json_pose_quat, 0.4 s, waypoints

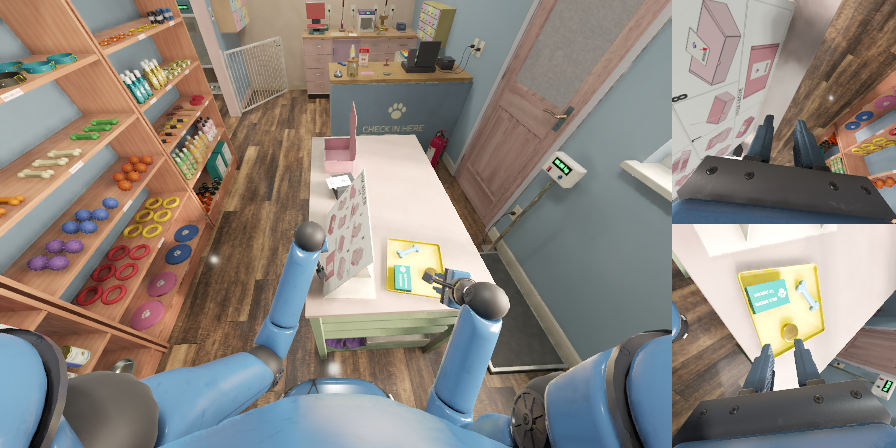R 411 -316 1022, 57 -3 -82, 80 -19 56, 30. L 526 79 1021, 41 8 -91, -19 98 -1, 30. Base. Head 0 50. Camera 108 -2 1658, 64 0 -77, 0 -100 0
{"right": {"position": [0.411, -0.316, 1.022], "rotation": [0.201, 0.739, 0.604, 0.221], "gripper": 0.030}, "left": {"position": [0.526, 0.079, 1.021], "rotation": [0.215, -0.095, 0.972, 0.018], "gripper": 0.030}, "base": [0.000, 0.000, 0.000], "head": [0.002, 0.872]}

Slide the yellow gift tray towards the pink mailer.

{"right": {"position": [0.411, -0.315, 1.022], "rotation": [0.202, 0.738, 0.604, 0.221]}, "left": {"position": [0.526, 0.080, 1.021], "rotation": [0.215, -0.096, 0.972, 0.018]}, "base": [0.006, -0.019, 0.041]}
